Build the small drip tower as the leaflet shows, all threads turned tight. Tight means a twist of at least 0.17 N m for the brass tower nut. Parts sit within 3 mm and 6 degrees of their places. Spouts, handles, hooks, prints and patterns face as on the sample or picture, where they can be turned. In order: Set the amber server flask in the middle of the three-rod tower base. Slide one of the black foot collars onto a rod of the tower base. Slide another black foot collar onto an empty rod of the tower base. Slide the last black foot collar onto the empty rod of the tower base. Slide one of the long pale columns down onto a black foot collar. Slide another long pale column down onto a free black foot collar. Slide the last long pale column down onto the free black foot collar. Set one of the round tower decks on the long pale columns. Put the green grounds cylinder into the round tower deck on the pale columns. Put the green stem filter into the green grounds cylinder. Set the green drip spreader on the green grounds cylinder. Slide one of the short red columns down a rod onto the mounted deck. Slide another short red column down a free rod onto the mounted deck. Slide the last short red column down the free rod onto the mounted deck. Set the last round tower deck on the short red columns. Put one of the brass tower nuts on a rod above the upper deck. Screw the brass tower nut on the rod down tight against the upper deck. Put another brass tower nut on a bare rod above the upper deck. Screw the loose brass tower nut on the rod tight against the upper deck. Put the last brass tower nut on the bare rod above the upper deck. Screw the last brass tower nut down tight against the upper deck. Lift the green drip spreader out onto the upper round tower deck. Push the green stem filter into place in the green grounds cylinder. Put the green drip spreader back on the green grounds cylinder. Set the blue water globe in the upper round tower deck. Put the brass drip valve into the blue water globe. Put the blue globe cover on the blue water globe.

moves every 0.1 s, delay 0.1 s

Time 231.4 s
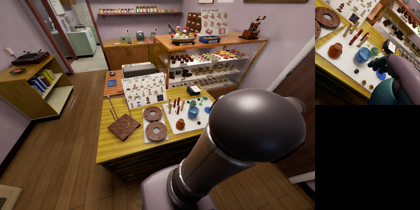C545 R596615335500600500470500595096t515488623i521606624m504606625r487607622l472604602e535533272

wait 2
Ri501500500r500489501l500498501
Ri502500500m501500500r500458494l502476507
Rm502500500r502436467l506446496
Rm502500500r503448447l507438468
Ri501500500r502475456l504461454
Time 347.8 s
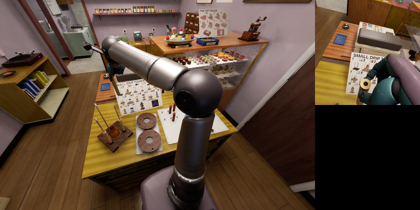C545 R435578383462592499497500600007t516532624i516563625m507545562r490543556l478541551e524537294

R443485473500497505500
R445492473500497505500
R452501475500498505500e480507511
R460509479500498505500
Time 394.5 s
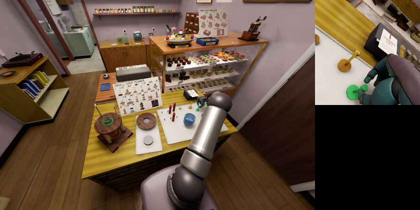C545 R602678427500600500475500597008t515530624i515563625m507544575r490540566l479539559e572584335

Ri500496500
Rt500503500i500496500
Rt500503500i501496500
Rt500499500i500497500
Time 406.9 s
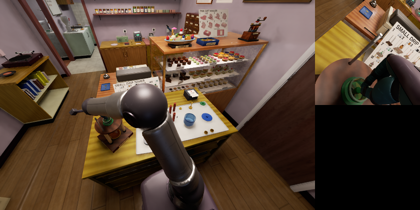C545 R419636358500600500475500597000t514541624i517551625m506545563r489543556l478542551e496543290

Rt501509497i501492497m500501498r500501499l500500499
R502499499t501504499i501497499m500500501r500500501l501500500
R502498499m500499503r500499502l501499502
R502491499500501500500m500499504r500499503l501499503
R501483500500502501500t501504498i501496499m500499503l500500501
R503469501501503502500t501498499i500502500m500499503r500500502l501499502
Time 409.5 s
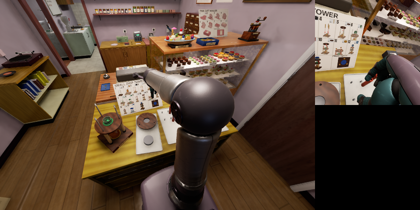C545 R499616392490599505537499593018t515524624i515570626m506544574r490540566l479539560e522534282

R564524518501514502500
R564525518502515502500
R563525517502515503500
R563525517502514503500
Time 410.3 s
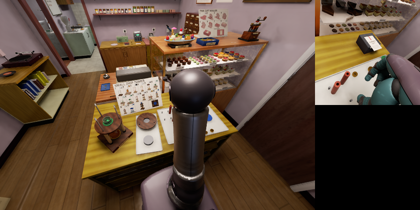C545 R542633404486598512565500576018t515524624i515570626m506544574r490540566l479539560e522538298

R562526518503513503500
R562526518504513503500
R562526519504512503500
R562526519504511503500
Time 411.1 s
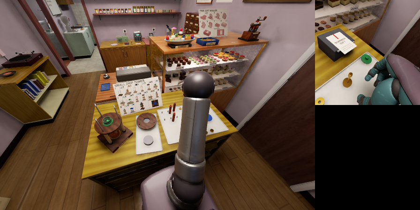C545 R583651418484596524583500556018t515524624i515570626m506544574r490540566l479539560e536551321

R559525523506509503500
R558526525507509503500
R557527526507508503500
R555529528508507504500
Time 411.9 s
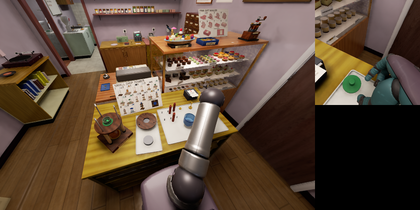C545 R621672439482589542592500540018t515524624i515570626m506544574r490540566l479539560e565583339

R511522518505502502500
R505512509
R501505504
hold
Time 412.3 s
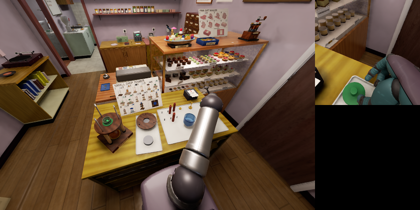C545 R624678444481587546592501538018t515524624i515570626m506544574r490540566l479539560e568592341

hold
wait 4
R498498498
R497498498
hold
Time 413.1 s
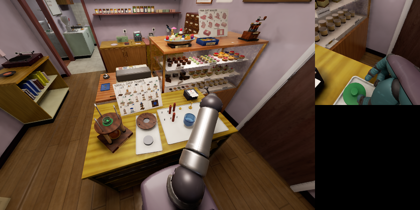C545 R624678444481587546592500538018t515524624i515570626m506544574r490540566l479539560e568592341

hold
hold
R499503501
R498508503
R496513506
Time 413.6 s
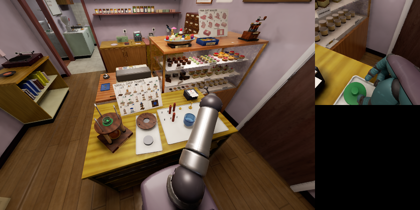C545 R624679444481587546592500538018t515524624i515570626m506544574r490540566l479539560e568593342

R495516508
R495517509
R496517508
R497513506
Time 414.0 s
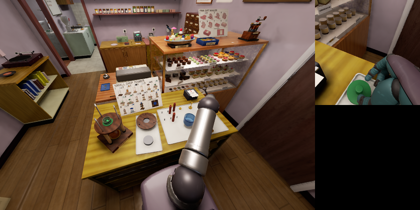C545 R623684447481587546592500538018t515524624i515570626m506544574r490540566l479539560e567598344

R497508504
R498504502
hold
hold
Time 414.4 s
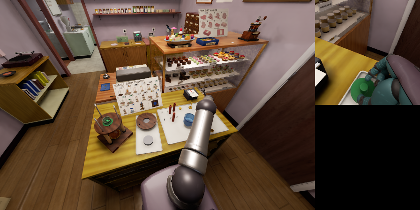C545 R622687449481587546592500538018t515524624i515570626m506544574r490540566l479539560e566602345

Rt500504500i500495500
hold
Rt500504500i500495500
Rt500504500i500494500
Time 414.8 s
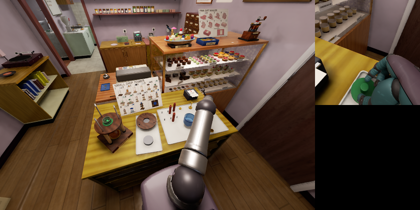C545 R622688449481587546592500538014t515527624i515567626m506543574r490540566l479539560e566603345

Ri501494500
Rt500504500i501494500
Rt500504500i501494500
Rt500501500i500499499
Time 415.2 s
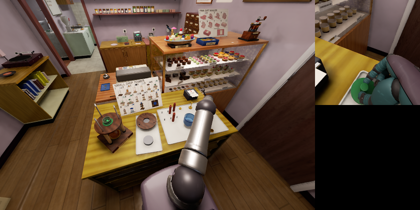C545 R622688449481587546592500538007t515530624i516561626m506543574r490540566l479539560e566603345

Rt500503499i500494498l500500499
Rt500508498i501490497m500500497r500500497l500500497
R499498499t501509497i502489497
R499493499t500508498i501491498m500500497r500500497l501500497
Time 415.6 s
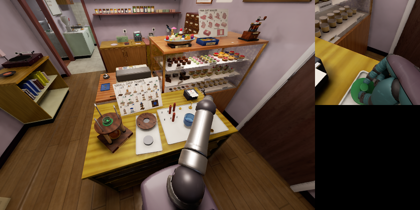C545 R622688449481587546592500538006t515531624i516560626m506544574r490540565l479539559e566603345

R498486498t500505498i501494498m500500497r500500497l501501498
R495474498t500505499m500500497l501501498
R490464497m500500497r500500497l500501498
R481455495500501500500t501506499i501495499m500500497r500501498
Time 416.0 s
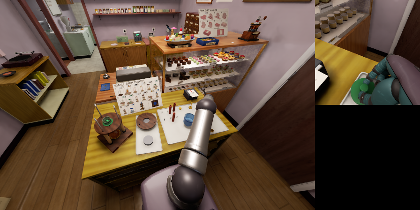C545 R621684449481587546592500538006t515530624i516559626m506544570r490540562l479540556e566600345

R472451492
R462451489e468449490
R455453486499500499500e463450488
R449458484t501506499i501494498
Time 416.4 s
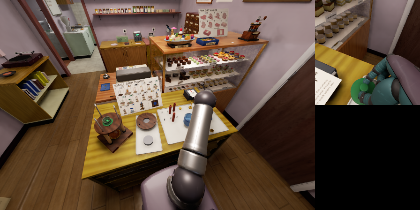C545 R611667446481587547593500537006t515531624i516559626m506544567r490541560l479541554e555580341

R445462482498500499500t501508498i501492497m500500499r500501499l500500499
R443466480498500499500t501509498i501491497m500501498r500501498
R442468479497499499500t501510497i501491497l500501498
R441471478t501512497i501490497m500501498r500501498
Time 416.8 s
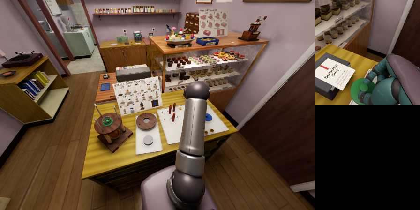C545 R593655441482588545593500537006t515531624i516559626m506544566r490542559l478541553e538566336

R440472477497499499500t501513496i501489496m500500498r500501498l500501498
R440474476497499499500m500500498
R440474476497499499500t502512497i502488496
R441475476497499499500t502511497
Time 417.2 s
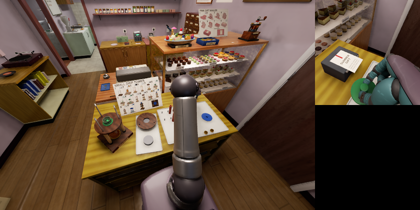C545 R576646434483589542592499538006t515531624i516559626m506545564r490543557l478542551e526559330

R441476475497499499500
R441477474497499499500
R441477474496498499500
R441478473496498499500e473484464
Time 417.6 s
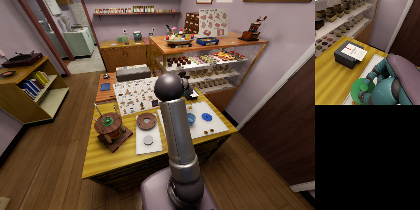C545 R556638426484590539592499539006t515531624i516559626m506545563r490543556l478542551e511552319

R441478473496498499500
R442478472497498499500
R442478473497497499500
R442479472497497499500
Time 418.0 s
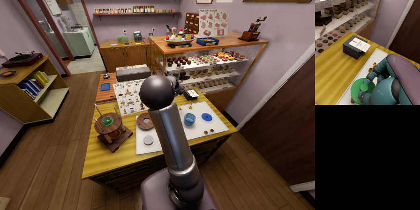C545 R536631417484592535591500541006t515531624i516559626m506545563r490543556l478542551e502547307

R442479472497497499500
R442479471497497499500
R443479471498497499500
R442479471498496499500
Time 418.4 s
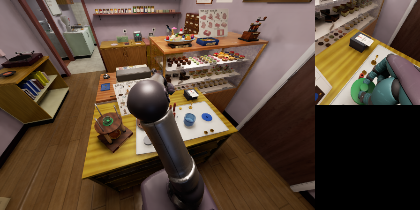C545 R516624408484593532590500544006t515531624i516559626m506545563r490543556l478542551e497544294

R443479471498496499500
R443479470498496500500t501511497i502490497
R444479470498496500500t501512496i502488496
R443479469499495500500
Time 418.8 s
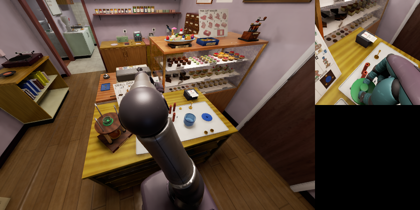C545 R496617398484594529588500548006t515531624i516559626m506545563r490543556l478542551e496541284

R443480470499495500500t500510497i501489497
R443481469500494500500t500509498i501490497
R444481469500494500500t501505499i501494498
R444481468500494501500m500500502r500500501l501499501
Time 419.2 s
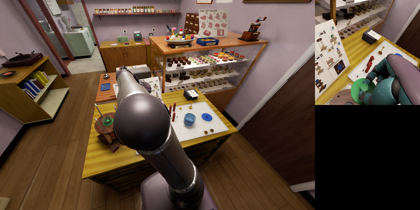C545 R476610388483595528585500553006t515531624i516559626m506545563r490543556l478542551e496540278

R444481468501494501500m500499503r500499502l501499502
R444483468501493501500i501495499
R444485468502493501500
R443488467502493502500
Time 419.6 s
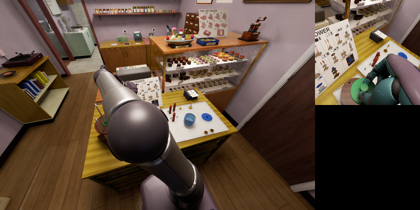C545 R454604376480594527580499560006t515531624i516560626m507544566r490542558l479541553e494541272

R444491467502493503500
R445498468503492503500
R450506470503492503500
R456519475504492504500
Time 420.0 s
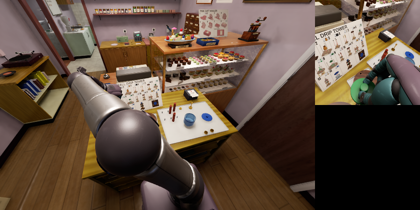C545 R437601367476593528575500566006t515531624i516560626m507544566r490542558l479541553e492542269

R464530479504492505500
R474543484504492505500
R482550488504491505500
R490552492504492505500
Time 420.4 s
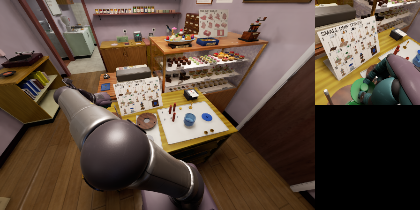C545 R423610360469590530569500572006t515531624i516560626m507544566r490542558l479541553e487544266

R495548495504493505500t501507498i501493497m500500501r500500501
R499537497503495504500t501508498i501491497m500501500r499500500
R501526499t501509498i501491497m500501499r499501499l500500499
R502513499t501510497i501490497m500501498r500501498l500501499
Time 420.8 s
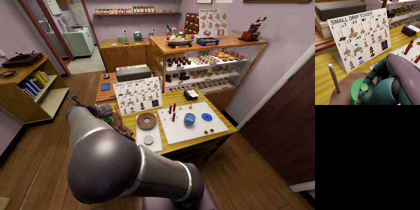C545 R419627358462587531563500578006t515531624i516560626m507544566r490542559l479541553e483547263

Rt501507498i501493498m500500498r500501498
R502500499t501505499i501494499m500499500r500500499
Rm500499501r500499501l500499501
Rr500499502
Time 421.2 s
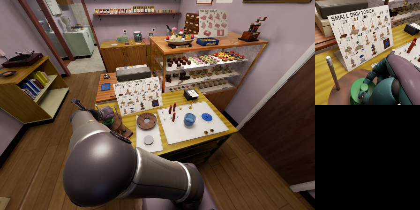C545 R420630357461587531562500579006t515531624i516560626m507545564r490543557l478542552e482548263

Rm500500502
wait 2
R502499500
R503499500
hold
R502499500
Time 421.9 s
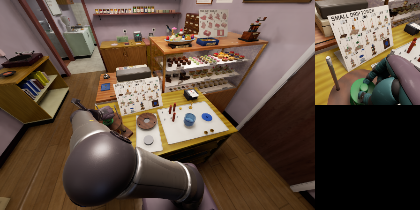C545 R420630357461587531562500579006t516531624i516559626m507544567r490542559l478541553e482548263

hold
hold
R502501499
R502503499501499500500
R502506499
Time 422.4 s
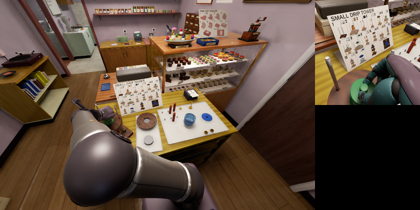C545 R420630358461587531562500579006t516531624i516559626m507544567r490542559l478541553e482548263

R502507500
R502509500
R502509500
R502508499501500500500
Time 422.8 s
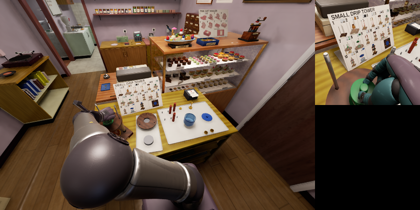C545 R420634358461587531561499579006t516531624i516559626m507544567r490542559l478541553e480549263

R501506499t500505499i500496499l501500501
Rt500502500i500499500l500500501
Rt500499500i500501500l500500499
Rt500496500i500503500l500500499
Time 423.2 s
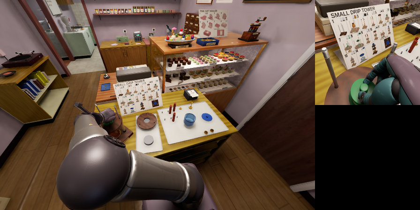C545 R420635358461586532561498579007t515530625i516561627m507544567r490542559l478541554e479550262

Rt500494500i500505500
Rt500491500i500510499m500500502r500500502l500500502
Rt499491500i499507499m500501503r500500503l500500503
Rm500501504r500500504l500499503
Rt499495500m500500502l500500503
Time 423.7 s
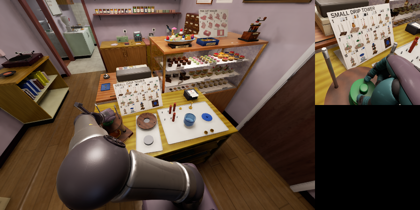C545 R420635358461586532561498579019t516523625i516569626m507544568r490542561l478540555e479550262

Rm499500502r500500502
Rt499498499i500499500m499500502r500500502l501500502
Rt499500499
Rt499503500m500500502
Rt500505501r500499501l500500501
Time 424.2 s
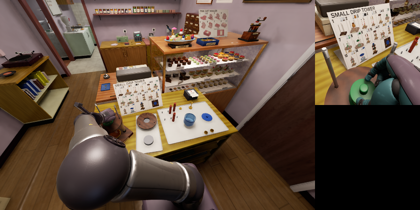C545 R420635358461586532561498579024t515518624i515569625m506544572r490542564l478540558e479550262

hold
Rt500504500m500499501r500499501l500499501
hold
Rt500503500
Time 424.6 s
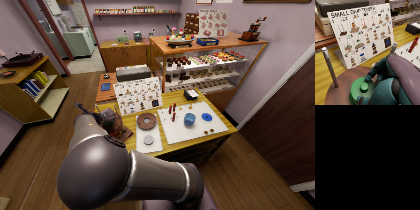C545 R420635358461586532561498579019t515523625i515569625m506544573r490540566l478539559e479550262

Rt500502500m500500501
hold
R502499499
R504495498500501500500
R508490495499501499500t500497499i500503500
R512484491499502499500
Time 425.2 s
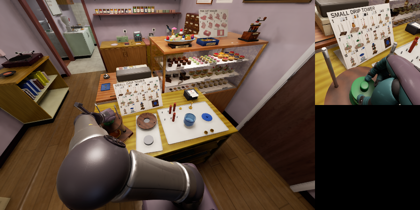C545 R420635357461586532561498579017t515524625i515569625m506543574r490540566l478539559e479550262

R518482487498502498500t500497500i500503500
R526482482498504497500
R536484479497505496500
R546487478496505495500
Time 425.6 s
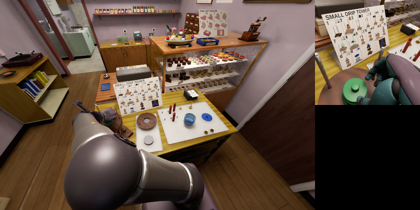C545 R427629353464588531564499577022t515521624i515572625m506544574r490540566l478539559e488544260

R554491481495505495500
R561493488495505495500
R564495497495505495500
R565495509495503494500
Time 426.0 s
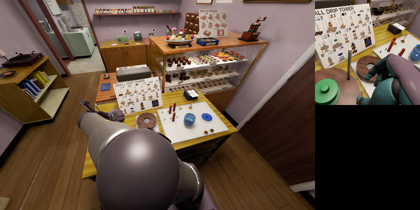C545 R442626347470591529568499574022t515521624i515572625m506544574r490540566l478539559e500539259

R563496519495502495500
R561496529495501495500
R558496536495500496500
R555496542496499496500
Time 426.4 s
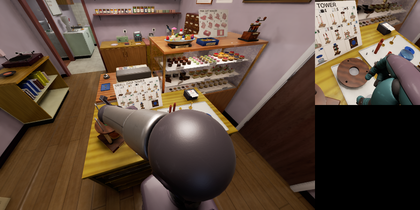C545 R466625353477594523570499572022t515521624i515572625m506544574r490540566l478539559e515534265

R552497545497498496500
R550498548498496497500
R548499550498495497500
R548500551498494498500
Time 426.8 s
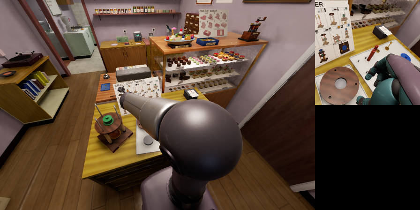C545 R481624367480596519568499573022t515521624i515572625m506544574r490540566l478539559e515534268

R547501552499494498500
R547503552500493499500
R548505552500491499500
R548507551500490500500
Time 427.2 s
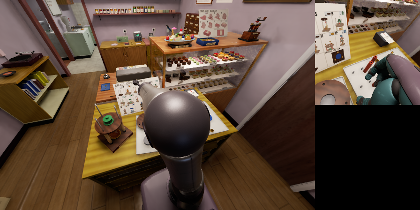C545 R497625384481597515563500578022t515521624i515572625m506544574r490540566l478539559e509536275

R549510549501489500500
R548512546501489501500
R547514543502489502500
R548517541502488503500e531511547
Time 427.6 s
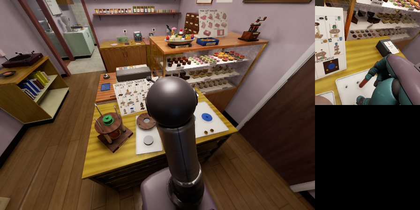C545 R513628401480597513553500585022t515521624i515572625m506544574r490540566l478539559e510538290

R549521540502487504500e537514548
R550526537502485504500e544517548
R549530533502485505500e556520546
R548536528503484506500e568524542
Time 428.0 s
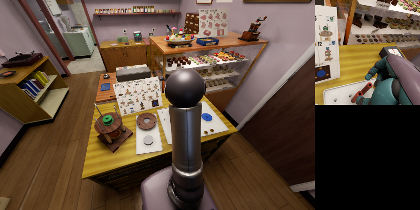C545 R531636416474596510537501593022t515521624i515572625m506544574r490540566l478539559e526544310

R545540524503484507500e576530537
R538543518503484508500e575534532
R530542513502485508500e567536526
R518536507502487507500
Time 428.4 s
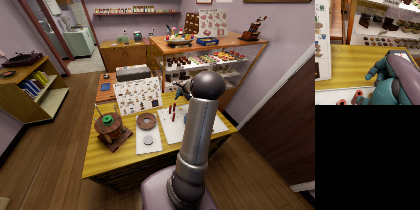C545 R544648423467594507522500597022t515521624i515572625m506544574r490540566l478539559e544551319

R510528504501491505500
R503517501501494503500
hold
hold
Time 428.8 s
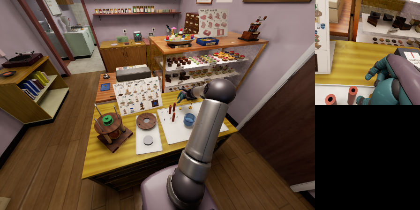C545 R549659425460591504510500599022t515521624i515572625m506544574r490540566l478539559e559561325

hold
hold
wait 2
R498500498
hold
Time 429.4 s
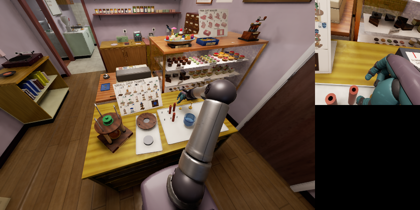C545 R549660425459591504509500600022t515521624i515572625m506544574r490540566l478539559e560561325

hold
R499499499
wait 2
R498504499
R495509499
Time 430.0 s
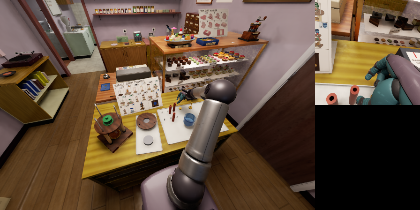C545 R548660425459591504509500600022t515521624i515572625m506544574r490540566l478539559e560561325

R492516499
R491519499
R491520500
R491519500
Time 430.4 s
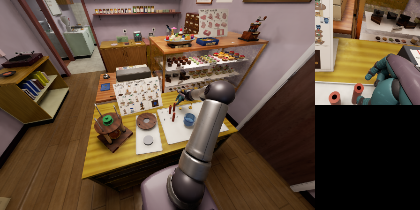C545 R546665425459591504509500600022t515521624i515572625m506544574r490540566l478539559e561563327

R493515500
R495510499
R497505499
hold
